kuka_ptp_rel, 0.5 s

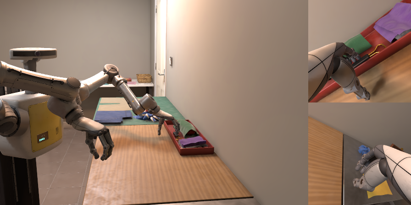R joints 136 81 -123 127 -108 52 -100, 535 -232 183, 17 0 -99, 99 0 17, 22, tips 15 32 134, 25 69 135, 7 70 135, -12 70 132. L joints 94 102 -122 121 36 -44 94, 571 538 30, 9 4 -100, -90 -43 -9, 95, tips 10 4 134, 25 -106 135, 7 -108 135, -11 -107 131. Torso joints 557. Base. Camera 997 -1060 571, -30 93 -21, 95 31 1

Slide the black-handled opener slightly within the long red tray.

R: GRIP(22.3)
L: PTP_REL {A1 -0.31, A2 0.30, A3 0.14, A4 1.12, A5 -1.27, A6 -1.29, A7 1.75}
L: GRIP(93.0)
L: SET_index({index_x 0.1, index_y 0.0, index_z 1.1})
L: SET_middle({middle_x -0.1, middle_y 1.4, middle_z -0.5})
